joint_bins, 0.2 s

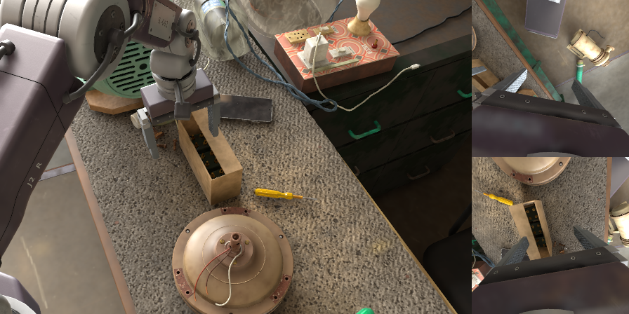R joints 0 63 72 -3 43 -43, 543 -197 128, 4 -4 -100, -71 70 -5, 110. L joints -6 17 108 0 55 6, 400 151 327, 0 0 -100, 0 100 0, 110. Torso joints 776. Camera 43 -435 829, 57 15 -81, 33 -94 5

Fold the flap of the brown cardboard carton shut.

125 107 142 128 134 131 254 128 128 128 128 128 128 255 128
